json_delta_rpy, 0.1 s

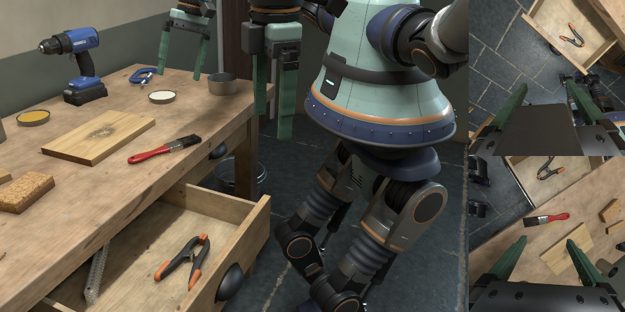R 492 -101 347, 28 10 -95, 95 13 30, 80. L 442 339 405, 0 0 -100, 0 -100 0, 80. Camera 658 835 644, -27 -83 -49, -95 31 -1

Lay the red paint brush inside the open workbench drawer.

{"right": {"position": {"x": 3.0, "y": 2.7, "z": -8.3}, "rotation": {"roll": 3.6, "pitch": -0.4, "yaw": -7.9}}}
